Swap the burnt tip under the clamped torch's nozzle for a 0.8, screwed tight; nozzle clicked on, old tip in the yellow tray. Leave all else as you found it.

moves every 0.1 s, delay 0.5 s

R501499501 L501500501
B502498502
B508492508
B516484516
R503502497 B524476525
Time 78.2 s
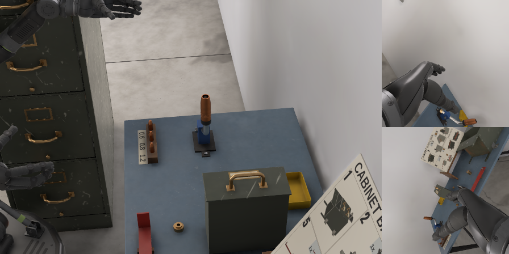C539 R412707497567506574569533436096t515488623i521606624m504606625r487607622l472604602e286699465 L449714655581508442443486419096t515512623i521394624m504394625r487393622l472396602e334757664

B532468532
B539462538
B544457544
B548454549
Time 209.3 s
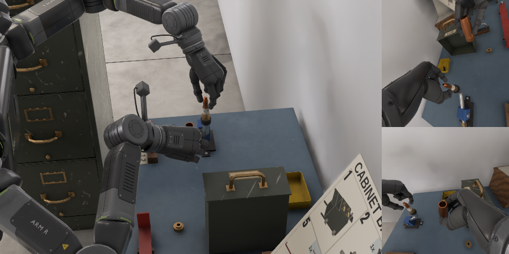C539 R494734534513570571598500482020t515529624i521564625m504563625r488559622l472561610e451727430 L504740577500600500428500570012t515472624i515433625m506457570r490460562l479462556e428692645

L499500505483484500500
L498500505482487499500
L498500504483488498500
L497500503483488497500
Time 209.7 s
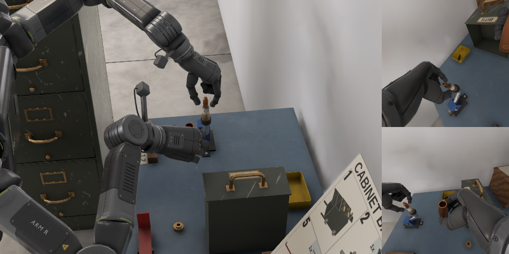C539 R494734534513570571598500482020t515529624i521564625m504563625r488559622l472561610e451727430 L504740577500600500401500516012t515472624i515434625m506458572r490460565l478461559e429686642

L497500502483488496500
L497500502483488495500
L497501503483488495500
L497501502483488494500
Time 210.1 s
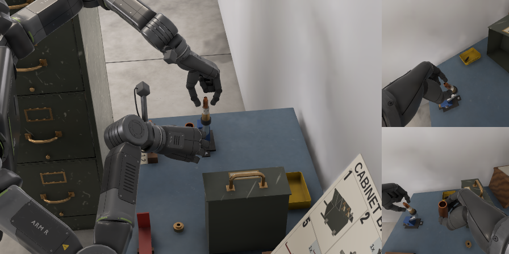C539 R494734534513570571598500482020t515529624i521564625m504563625r488559622l472561610e451727430 L504740578502598481401500489012t515472624i515434625m506457574r490460566l478461559e427689645

L497501502484488493500
L497501501484488493500
L496501502484487492500
L496502501485487492500
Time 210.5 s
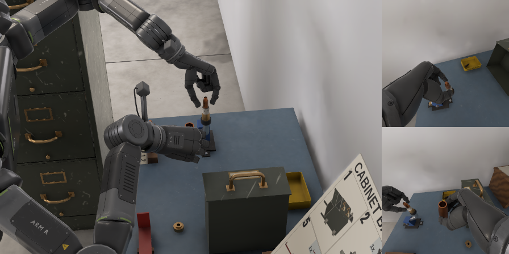C539 R494734534513570571598500482020t515529624i521564625m504563625r488559622l472561610e451727430 L504740578512591460404501473012t515472624i515434625m506457574r490460566l478461559e422695651

L496502501485488491500
L496502500485488490500
L496502500486488489500e493521503
L496502500486487489500e496523500
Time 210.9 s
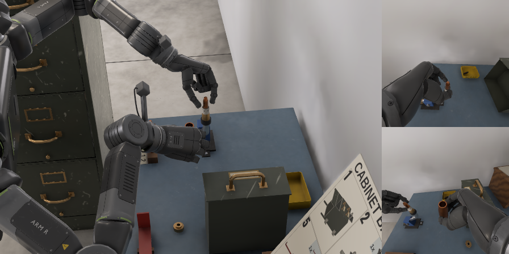C539 R494734534513570571598500482020t515529624i521564625m504563625r488559622l472561610e451727430 L504740578528577443410500456012t515473624i515434625m506457574r490460566l478461559e416703656

L497501499487488488500
L497502499487488489500
L497501498490490490500e498531494
L498501499492492492500
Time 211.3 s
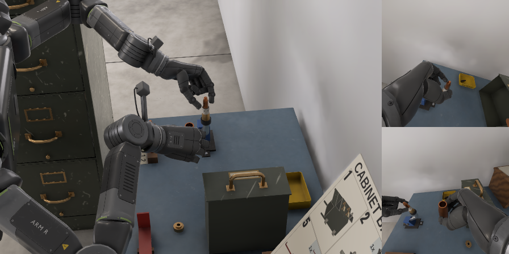C539 R494734534513570571598500482020t515529624i521564625m504563625r488559622l472561610e451727430 L503741579544563436417500444012t515472624i515434625m506457574r490460566l478461559e413710658

Rt501516495i499490497m501496499
hold
L499499500
hold
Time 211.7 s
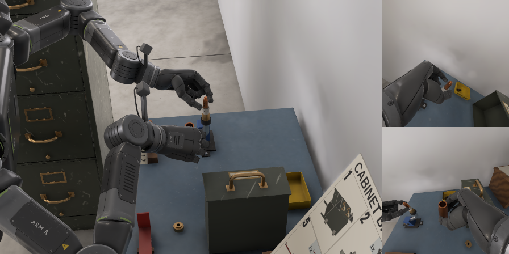C539 R494734534513570571598500482020t515529624i521564625m504563625r488559622l472561610e451727430 L503741578563543435428501431012t515473624i515434625m506457574r490460566l478461559e412720657

hold
hold
hold
L499499499
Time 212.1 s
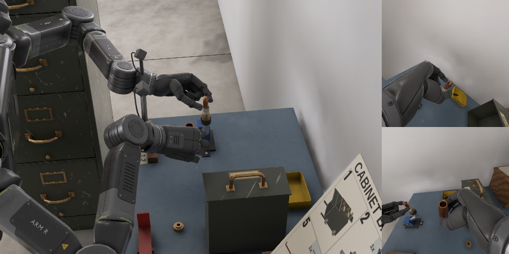C539 R494734534513570571598500482020t515529624i521564625m504564625r488559622l472561610e451727430 L503741578570534437433500426012t515473624i515434625m506457574r490460566l478461559e411726656

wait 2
L499498498t500496500i500503500e501505498
L500497498e500508498
Lt500496500i500503500e500509497
Rt503516496m500495498 Lt500496500i500504500
L499498500500501500500
L499499500500503500500t500497500i500504500
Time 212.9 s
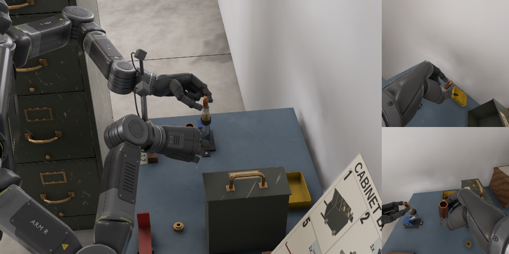C539 R494734534513570571598500482020t515529624i521564625m505564625r488559622l472561610e451727430 L503741578570534437433500426012t515472624i515434625m506457574r490460566l478461559e411726656

L500499501500506500500t500496500i500504500
L500499501500509500500i500499500
L501499501500513500500t500496500i500499500
L502499502500517500500t500494498i501509497
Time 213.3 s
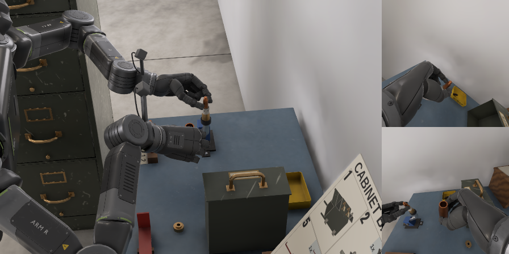C539 R494734534513570571598500482020t515529624i521564625m504564625r488559622l472561610e451727430 L503741578570534437433500426005t515467624i516438625m506457574r490460566l478461559e411729655

L502499502500519500500t502478491i504525490m500500497r500499498l501500498
L502499502500520500500t505464480i508538479r500500497
L502498502500520500500t505460476i507540475m500500497l501500497
L501497503500518499500m500500497r500500497
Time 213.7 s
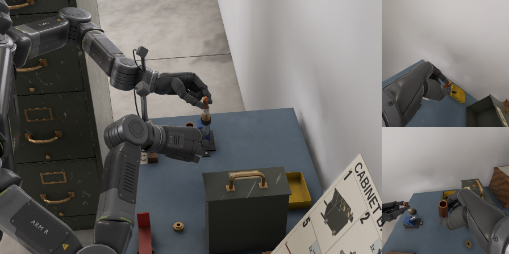C539 R494734534513570571598500482020t516529625i520564625m504564625r488559622l472561610e451727430 L503741578564534431427500432002t515464624i516439626m506457574r490460566l478461559e409727657

L500498505500511499500t506464478m500500497r500500497l501500498
Li508537477m500500497r500500497l500500498
L499498505500501500500t507465479m500500497r500500497l500500498
hold
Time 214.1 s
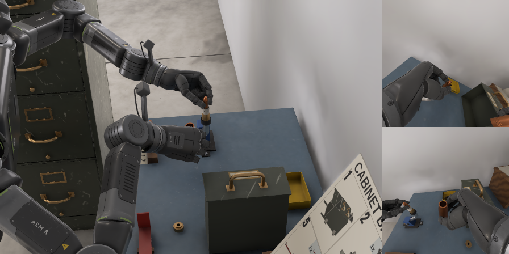C539 R494734534513570571598500482020t516529625i520564625m504564625r488559622l472561610e451727430 L504741577544534417412500453000t516461623i519443625m506457572r490460564l479461558e405723660

Lm500500497r500499497l500499498
hold
L499499501500500500500m500500497l500499498
hold
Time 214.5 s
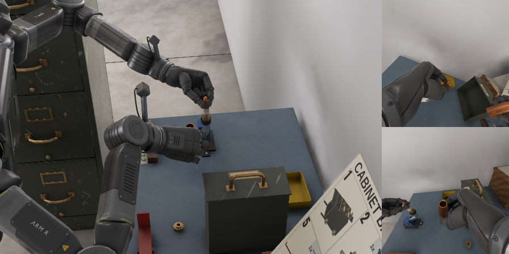C539 R494734533513570571598500482020t516529625i520564625m504564625r488559622l472561610e451727430 L504741577532534412406500466000t515459622i516443625m506456568r490460561l479460555e405718661

Lm500499498r500499499l500499499
hold
Lt506469482i507534480l500499499
L498499505500499500500t503485494i503517493
Rt501516495 L498499507501498500500t500501500i500499500m500501501r500501500l500501500
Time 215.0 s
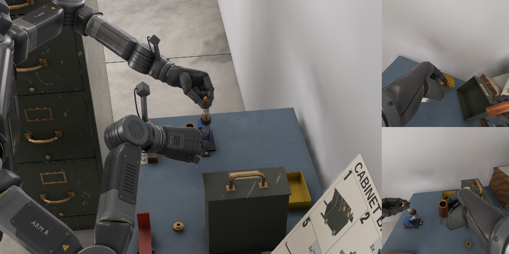C539 R494734534513570571598500482020t516529625i520564625m504564625r488559622l472561610e451727430 L504741576531533411406500467000t515458622i516444624m507456564r490459557l478459552e406717661

L498498508501497500500
L498499507501496500500t500501500i500499500
L498499505500494500500t500500499i500499499
L497500502500491500500t500501499i500498499
L497500500500487501500t499507500i499494500m500500502r500501502l500500502
L496500498500483500500t500509500i499493500m500500507r500500505l501501505
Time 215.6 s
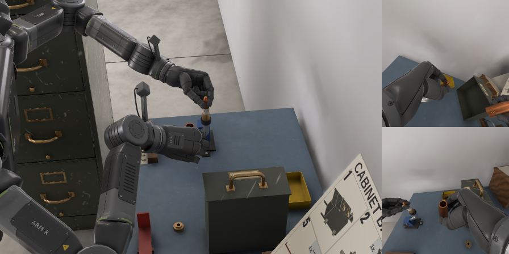C539 R494734533513570571598500482020t515529624i520564625m504564625r488559622l472561610e451727430 L504741577532534412406500466000t515461623i516441625m507456563r490459557l478459551e405717661

L496499497500481500500t500508501i499495501r500500505l501501504
L496498497500480500500t501504501i500499500m500500503r500500503
L497498497500480500500t500500501i500502500m500500502r500500502l500500502e515514488
L497499497500481500500i500502500m500500502r500500502
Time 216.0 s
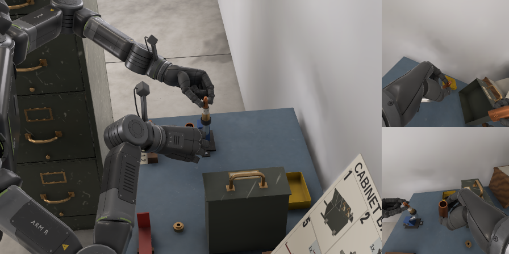C539 R494734534513570571598500482020t515529624i520564625m504564625r488559622l472561610e451727430 L503741579540534415409500458003t515465623i516438625m507456564r490459557l478459551e404722661

L497499497500486499500t500499500l500500502
Lm500500502r500500502l500500502
L499498500500498500500m500500502r500500502
Lm499500502
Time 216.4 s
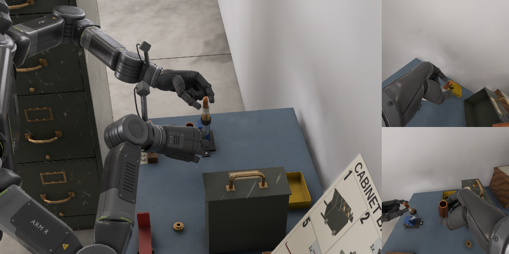C539 R494734534513570571598500482020t515529624i520564625m504564625r488559622l472561610e451727430 L503741578557534425420500439015t515473624i515432625m507456570r491460562l479460556e405728658

Lr499500502l501501501
Lt500496500i500504500
Lt500495500i500505500
L500500499500501500500i500505500
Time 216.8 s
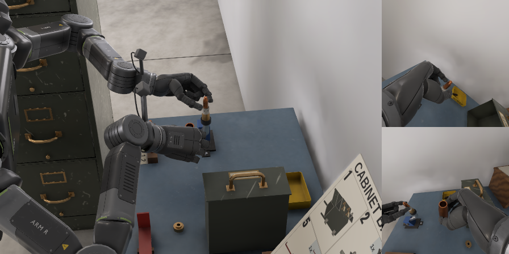C539 R494734534513570571598500482020t515529624i520564625m504564625r488559622l472561610e451727430 L503741578570534437433500425013t515472624i515433625m507457572r491460564l478460558e410732654

Lt500496500i501506500
L499499500500501500500t500496500i501505500
L499499500500502500500t500496500i501506500
L499498500500503500500t500496500i500500499
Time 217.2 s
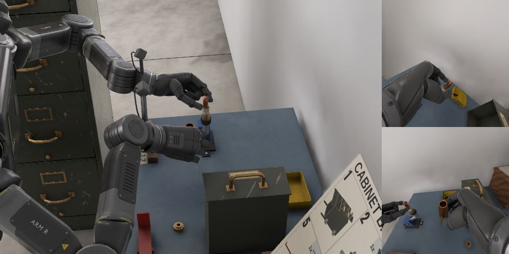C539 R494734534513570571598500482020t515529624i520564625m504564625r488559622l472561610e451727430 L503741578570534437433500425012t515472624i515434625m506457574r490460566l479461560e410732654

L500499500500506500500t500496500
L501499501500510500500t501489496i502514495r500500499
L501499502500515500500t503474488i505531487m501500497r500500497l500500498
L502499502500518500500t506462477i509542475l501500497
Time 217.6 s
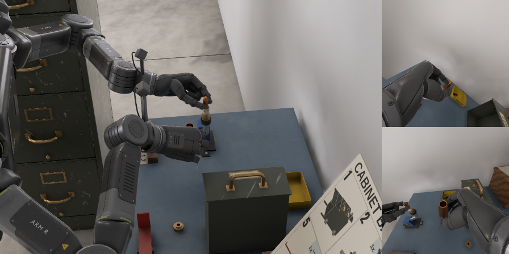C539 R494734534513570571598500482020t515529624i520564625m504564625r488559622l472561610e451727430 L503741578570534437433500426003t515466624i516440626m506457574r490460566l479461560e410732654

L501499502500519500500t506460476i509541474m500500497r500500497
L501499501500520499500t505459476m500500497r500500497l501499497
L501499501500520500500m500500497r500500497
L501498501500518500500m500500497r500500497l500500498
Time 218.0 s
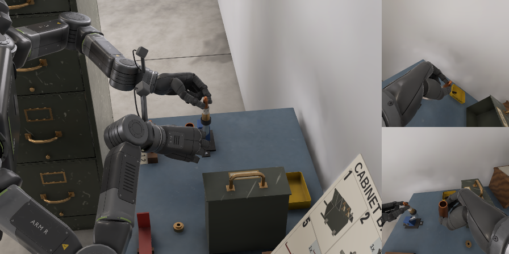C539 R494734534513570571598500482020t515529624i520564625m504564625r488559622l472561610e451727430 L503741578564534432427500431000t515463625i516440625m506457574r490460566l479461560e408730656

L501498501500511500500t505460476m500500497r500500497l500500498
L499498500
Li509539475m500500497r500499497l500499498
hold
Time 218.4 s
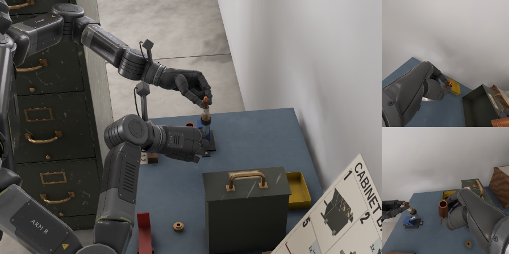C539 R494734534513570571598500482020t515529624i520564625m504564625r488559622l472561610e451727430 L504741578546534418413500451000t516463624i516443625m506456570r490460563l479461556e404725660

Lt504462479i508536479m500500498
R500496505499500500500 Lt501481493i503518493m500500499r500500501
R502492513498500500500 L498498500t500501500i500499500m500500501r500501501l500501501
R504486526496500500500 L497497502m500500502
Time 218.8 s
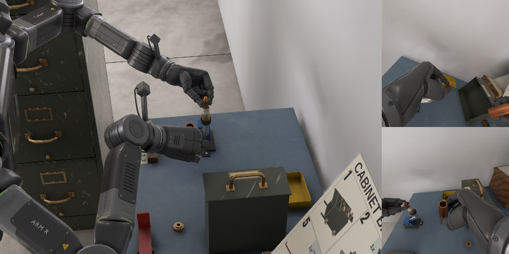C539 R494734534513570571598500482020t515529624i520564625m504564625r488559622l472561610e451727430 L504741579533534412406500465000t516464624i516443625m506456567r490460559l479460554e404718661

R507482537494500500500 L497496504t500501500i500499500
R509478547492500500500 L495494509t500501499i500499499
R510476553492500501500 L492492515501499500500t500504499i499497499
R511478556493500500500 L490487516504497502500t499509500i499490500m500501503r500500502l501500502e487476508
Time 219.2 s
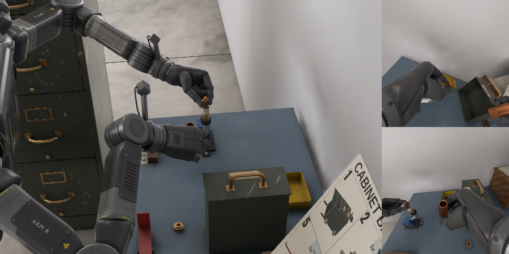C539 R495733536512570570598500482020t515529624i520564625m504564625r488559622l472561610e453727433 L504741579533534412406500465001t516465625i516442625m507456565r490460558l478460553e404718661

R511484556495500500500 L488482513507494504500t499514500i499485500m500502504r500499505
R510492552 L487476509511491506500m500502504l500499504
R509498546 L484474508514489508500i500494500m500501503l500500503
R507505531 L484472508515488509500m500499504r500500502l500500503
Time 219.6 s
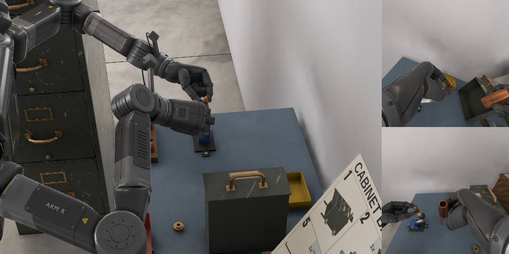C539 R498727549512576564598499482020t515529624i520564625m504564625r488559622l472561610e462722446 L503740581532534412406500465003t516466624i516441625m507456566r490461559l478461553e403717662

R504512515 L483472508515487509500r500500502
R501512502 L484473507514488509500r500500502
R499507498 L486475506513489508500l500500501e505476497
L489479505511491507500
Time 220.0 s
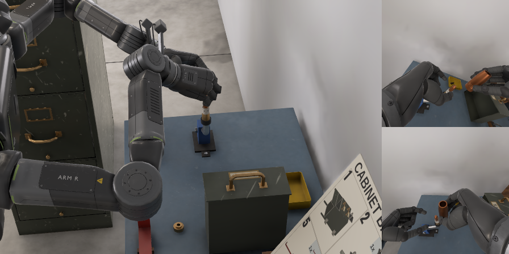C539 R502723571511580559598499483020t515529624i520564625m504564625r488559622l472561610e469714470 L499733587538545419410499457022t515479624i515427625m507458571r490460563l478460556e398707665

L491484505509493505500
L494490502505496503500
hold
hold
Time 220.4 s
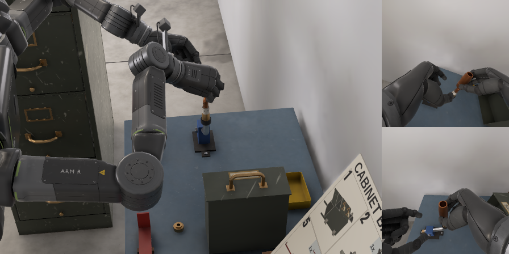C539 R504727577512580559598499482020t515529624i520564625m504564625r488559622l472561610e469715478 L493724591544563436418498442025t515481624i515426625m507457574r490460565l478461559e397698665

hold
hold
hold
R499498498 L500498497
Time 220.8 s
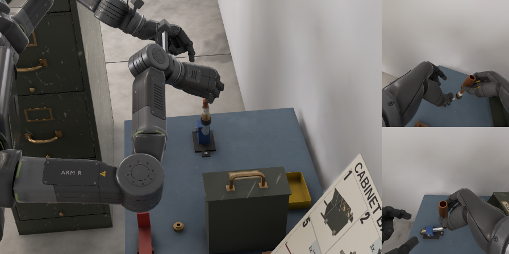C539 R504727577512580559598499482020t515529624i520564625m504564625r488559622l472561610e469715478 L490719594545572447424500436025t515481624i515426625m507457574r490460566l478461559e399692663

R499498497
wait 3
R500503499
R500508499499500500500
R500515499
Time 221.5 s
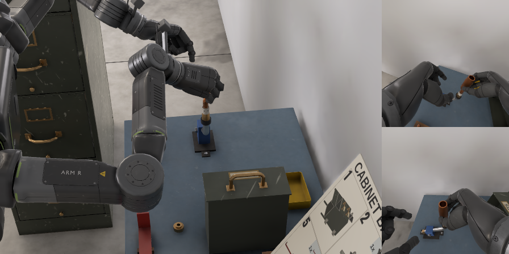C539 R504727577512580559598499482020t515529624i520564625m504564625r488559622l472561610e469715478 L491719593545572447424500436025t515481624i515426625m507457574r490460566l478461559e399692663

R499517499e499504498
R499521499e499501495
R499523498e499503495
R499522498
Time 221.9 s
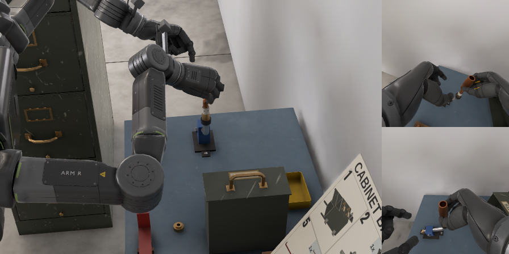C539 R504728577512580559598499482020t515529624i520564625m504564625r488559622l472561610e469716477 L491719593545572447424500436025t515481624i515426625m507457574r490460566l478461559e399692663

R499518499
R499512499
R499510499
hold
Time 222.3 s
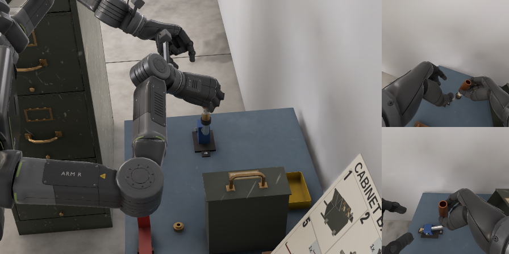C539 R504736577512580559598499482020t515529624i520564625m504564625r488559622l472561610e468717476 L491719593545572447424500436025t515481624i515426625m507457574r490460566l478461559e399691663

hold
hold
R499502499t503530488i500483494m500492496
R499504498t507546475i499473488m500486494
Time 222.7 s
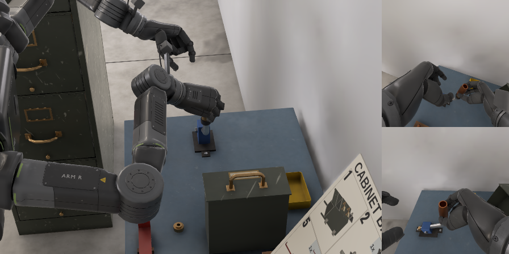C539 R504742577511580559598499482020t515529624i520564625m504564625r488559622l472561610e468720475 L491719593545572447424500436025t515481624i515426625m507457574r490460566l478461559e399691663

R499507498500500499500t508551467i499469484m501484492
R499508498t508551467i497467484m501482492l500499500
R499511499499500497500r500498500l500498500
R499512499499500496500t507549469i497466483
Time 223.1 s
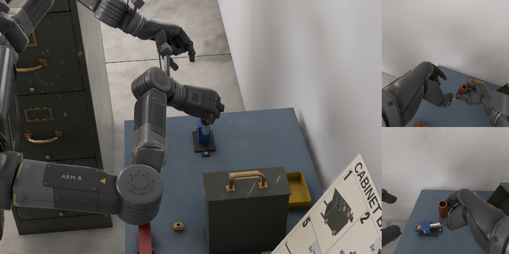C539 R504743577512580559598499482020t515529624i521564625m504564625r488559622l472561610e468721475 L490719593545572447424500436025t515481624i515426625m507457574r490460566l478461559e399691663

R499516498499500495500r500499500
R499519498499501495500
R499520498498501495500
R499522498498501496500t505550466i497466483m502483493
